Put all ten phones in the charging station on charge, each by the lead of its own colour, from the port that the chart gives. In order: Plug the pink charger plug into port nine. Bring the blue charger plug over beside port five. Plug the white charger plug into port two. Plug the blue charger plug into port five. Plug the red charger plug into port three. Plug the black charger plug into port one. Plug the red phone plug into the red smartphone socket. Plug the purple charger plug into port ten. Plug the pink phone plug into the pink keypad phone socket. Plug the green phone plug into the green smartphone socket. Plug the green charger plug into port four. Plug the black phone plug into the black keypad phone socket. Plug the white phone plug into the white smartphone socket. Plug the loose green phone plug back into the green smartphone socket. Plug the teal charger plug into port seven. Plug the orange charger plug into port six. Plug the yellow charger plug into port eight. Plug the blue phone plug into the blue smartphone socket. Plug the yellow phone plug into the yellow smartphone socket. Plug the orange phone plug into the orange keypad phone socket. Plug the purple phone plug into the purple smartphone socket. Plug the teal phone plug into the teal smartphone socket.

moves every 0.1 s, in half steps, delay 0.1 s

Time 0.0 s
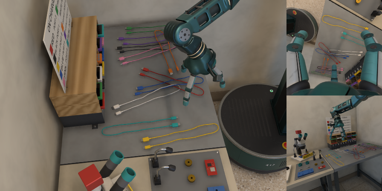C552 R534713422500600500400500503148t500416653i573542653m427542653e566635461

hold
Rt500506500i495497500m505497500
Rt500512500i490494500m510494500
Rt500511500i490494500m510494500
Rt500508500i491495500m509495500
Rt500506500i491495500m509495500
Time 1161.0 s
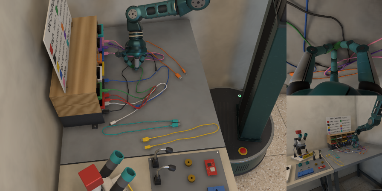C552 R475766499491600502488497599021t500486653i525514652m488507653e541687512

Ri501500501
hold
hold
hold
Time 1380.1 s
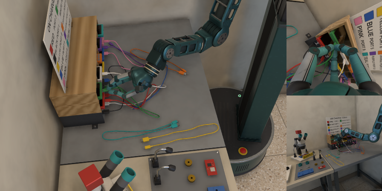C552 R457731436405530488473448581001t500490653i507504653m492505652e558720495

Rt500503499
Rt500505498i501500499m504497498
Rt500507497i500500499
Rt500508496
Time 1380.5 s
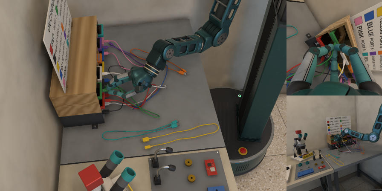C552 R457731436405530488473448581002t500491653i508505652m492505652e558720495

hold
hold
hold
hold
R490498497
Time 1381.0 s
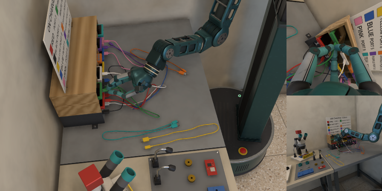C552 R457731436405530488473448581002t500491653i508505652m492505652e558720495

R488498499
R488500499
R488500499
R488500499499500502500
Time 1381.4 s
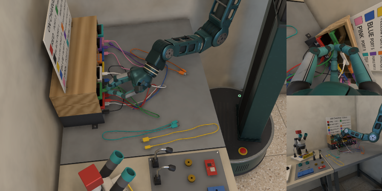C552 R456731436405530488473448581002t500491653i508504652m492505652e558720495

R486500498
R486498498
hold
R486498498
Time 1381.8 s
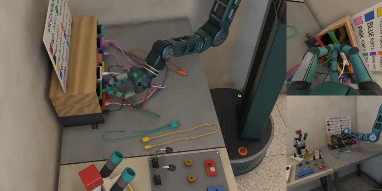C552 R456731436405530488473448581002t500491653i508504652m492505652e558720495

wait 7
R484498498
hold
Rt500501500i499500501
Rt500501499i499499501
Rt500502499i497499501
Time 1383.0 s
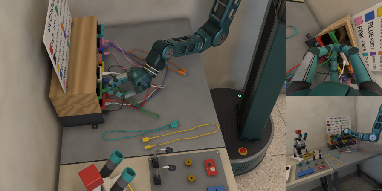C552 R456732436405530488473448581002t500490653i508504653m492505652e558720495

R484498498t500504498m503498499
hold
Rt500506497i498499498
hold
R484500498
